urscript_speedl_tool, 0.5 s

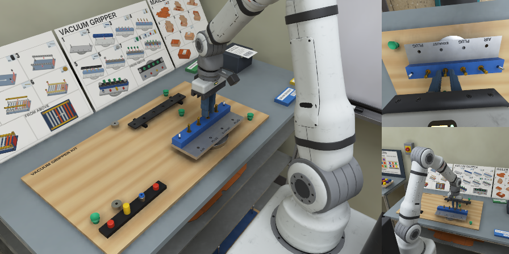R 56 591 870, 0 100 0, -63 0 -78, 19. Base. Camera 680, 0 60 80, 100 -1 0

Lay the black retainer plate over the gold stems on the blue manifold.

speedl(in_tool([-0.014, 0.003, -0.043, 0.00, 0.00, 0.18]), a=5)
rq_move(131)
set_base([0.000, 0.000, 0.000])
